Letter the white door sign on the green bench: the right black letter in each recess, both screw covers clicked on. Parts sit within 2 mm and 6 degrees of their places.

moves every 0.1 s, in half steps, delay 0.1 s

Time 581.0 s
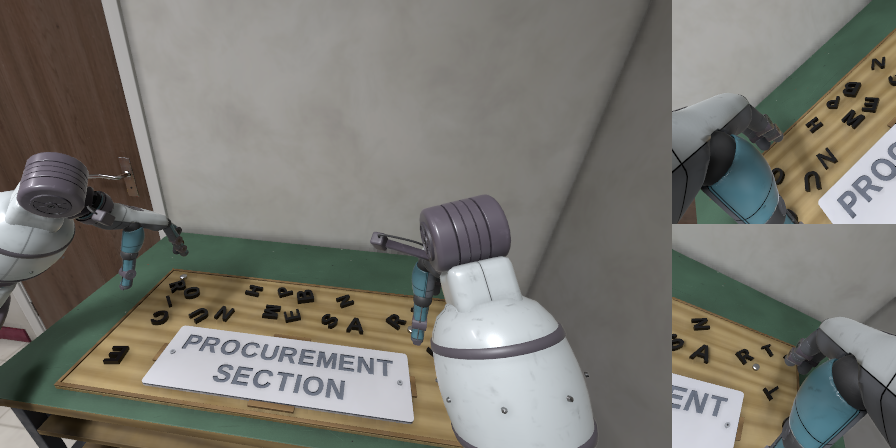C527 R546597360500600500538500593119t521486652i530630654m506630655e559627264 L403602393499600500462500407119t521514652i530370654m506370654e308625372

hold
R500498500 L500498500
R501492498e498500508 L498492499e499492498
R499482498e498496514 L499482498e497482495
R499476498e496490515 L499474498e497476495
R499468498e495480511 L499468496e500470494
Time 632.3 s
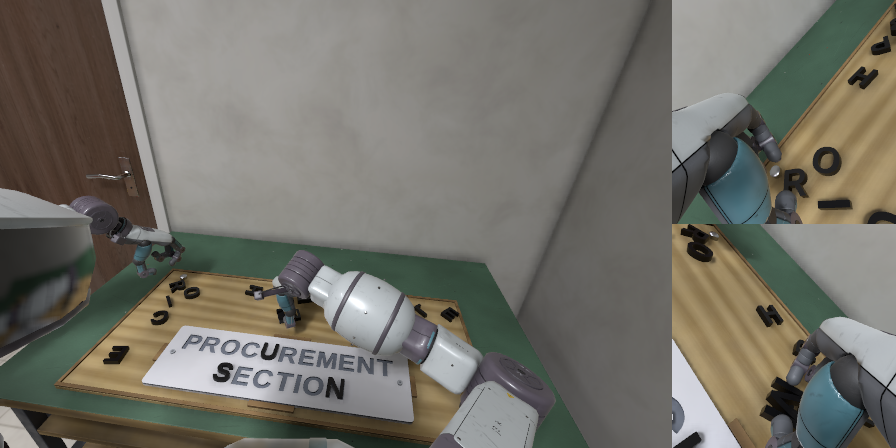C527 R476657411501600501453500588025t524527634i525588635m509556578e585620329 L376641441500600500445500416023t524472634i525412635m509446593e299583325

R576500426497422503500
R576506426497422503500
R575504430497424503500
R572508433498430501500
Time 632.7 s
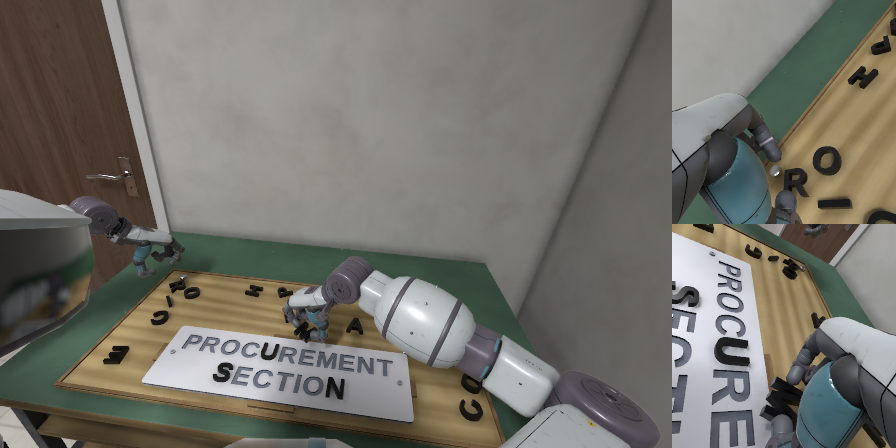C527 R491658396501600501413500550025t524527634i525588635m509556578e602609312 L376641442500600500445500416023t524472634i525412635m509446593e299583325

R564510439496436501500
R548516456496450501500
R531520472496466501500
R515524486498482499500
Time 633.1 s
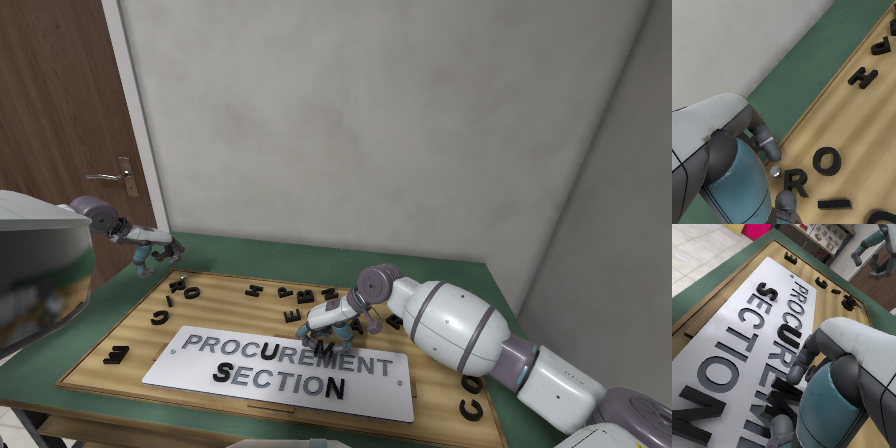C527 R502661386499600500401499515025t524527634i525588635m509556578e606606305 L376641441500600500445500416023t524472634i525412635m509446593e299583325

R506522495
R501514498498500499500
R500506500
hold
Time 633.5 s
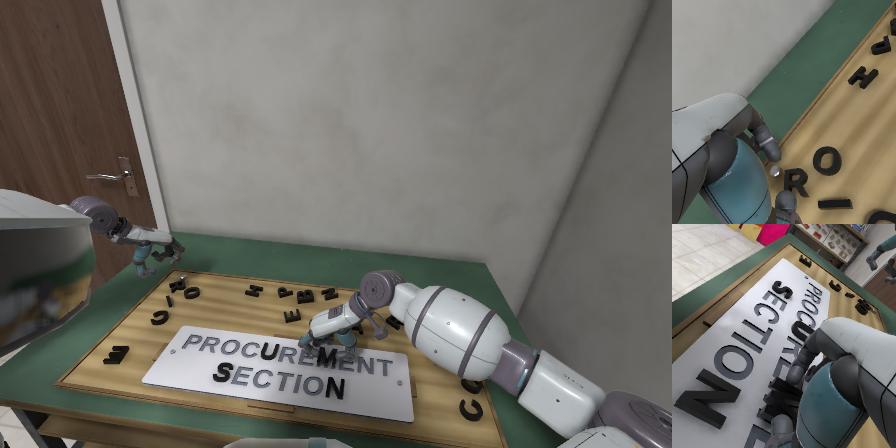C527 R503664385500600500401500513025t524527634i525588635m509556578e606607305 L376641442500600500445500416023t524472634i525412635m509446593e299583325

R500500500
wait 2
R499500498
R499504498
R498508499
R500512500
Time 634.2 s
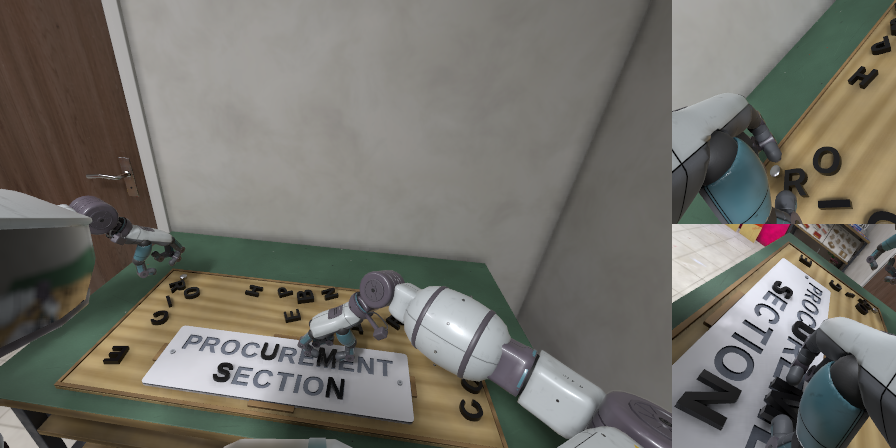C527 R502664385500600500401500513025t524527634i525588635m509556578e606607305 L376641442500600500445500416023t524472634i525412635m509446593e299583325

R500512500
R500510500
hold
hold
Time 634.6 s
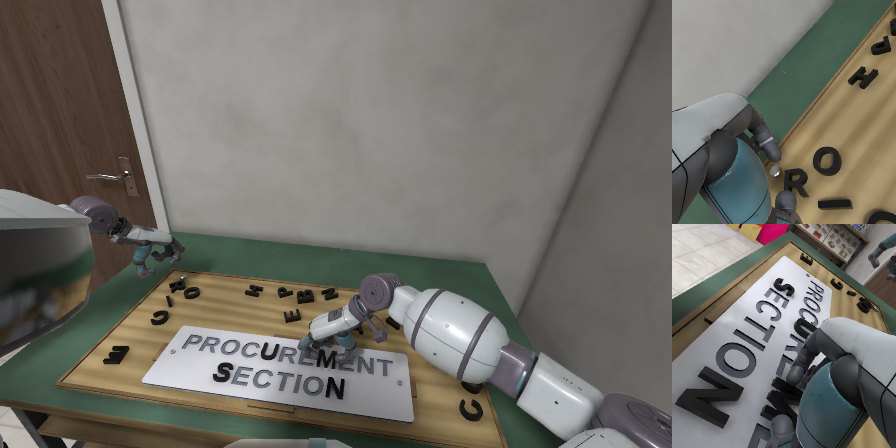C527 R502666385500600500401500513025t524527634i525588635m509556578e606608304 L376641441500600500445500416023t524472634i525412635m509446593e299583325

R500502500t500505499i500495499
Rt500502500i500498500
R500500500t500499500i500501500
R500498500
R500494500t500499500
R500488500t500498500i500503500m500499502
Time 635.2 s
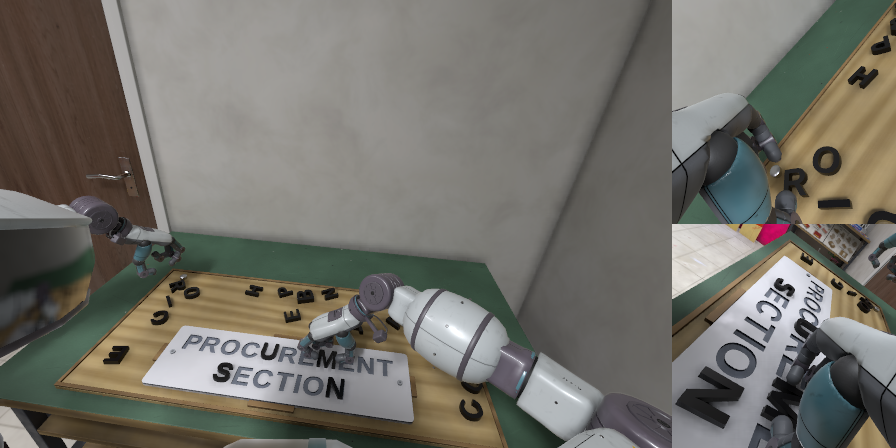C527 R502665385500600500401500513026t524526634i525589635m509556578e606608304 L376641442500600500445500416023t524472634i525412635m509446593e299583325

R500484500m500499507
R500484500
R500490500m500500507
Rm500500507
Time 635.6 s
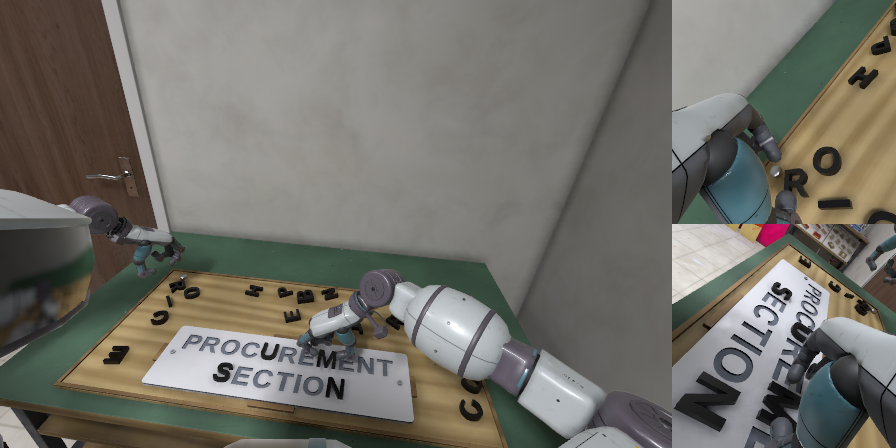C527 R502662385500600500401500513028t524525634i525592635m509555586e606607305 L376641442500600500445500416023t524472634i525412635m509446593e299583325

Rm500500506
Rm500499504
R500500500m500500502e501492502
Re503480505
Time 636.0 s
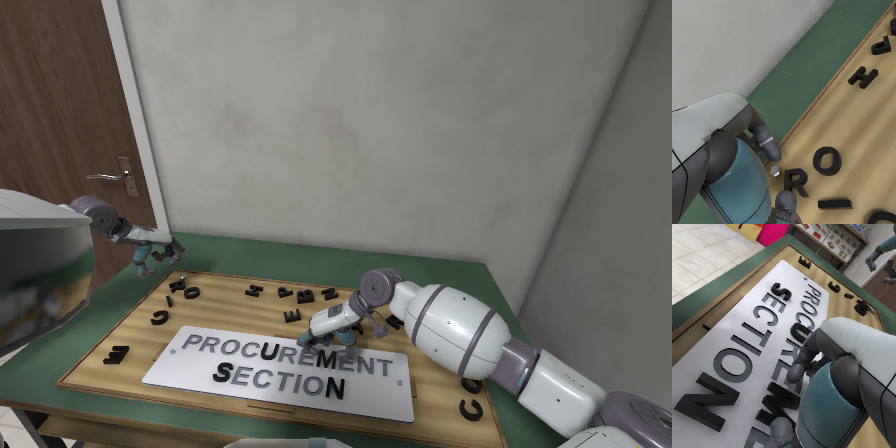C527 R502662385500600500401500513028t524525634i525592635m509554592e606607305 L376641442500600500445500416023t524472634i525412635m509446593e299583325

Rm500500501e504470507
Re506466508
Re507468506
Re504468507
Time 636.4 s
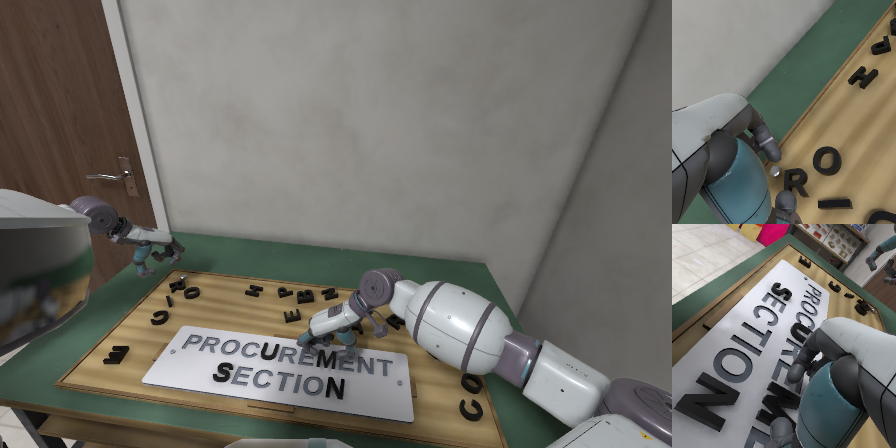C527 R502662385500600500401500513028t524525634i525592635m509554593e608600306 L376641441500600500445500416023t524472634i525412635m509446593e299583325

Re505468506
Re502470507
Re502470509
Re502468509
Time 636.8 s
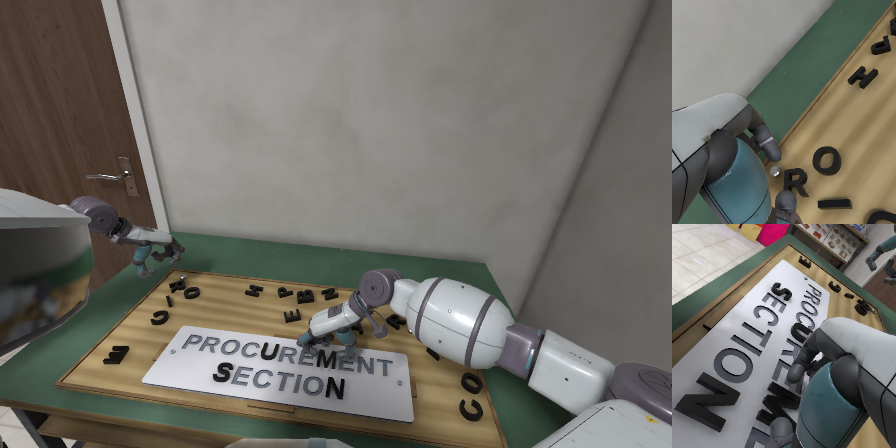C527 R502662385500600500401500513028t524525634i525592635m509554593e608593308 L376641442500600500445500416023t524472634i525412635m509446593e299583325

Re500474508
Re500470508
hold
Re501484502
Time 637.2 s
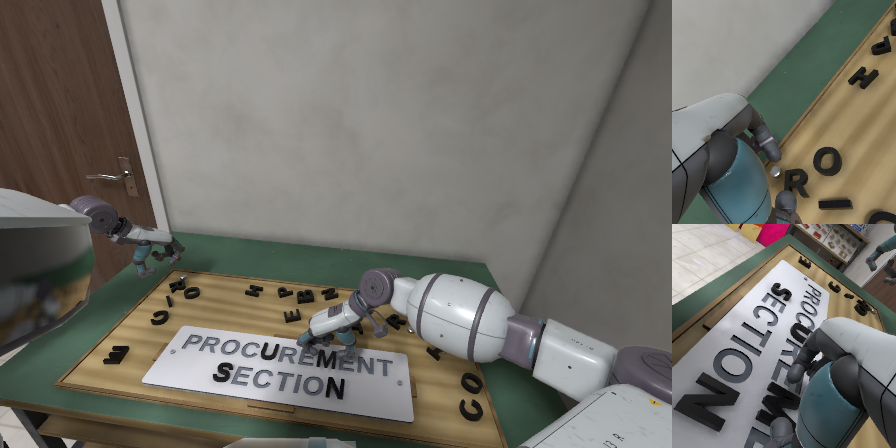C527 R502662385500600500401500513028t524525634i525592635m509554593e609588309 L376641442500600500445500416023t524472634i525412635m509446593e299583325

hold
hold
hold
hold
R500488500i499500500
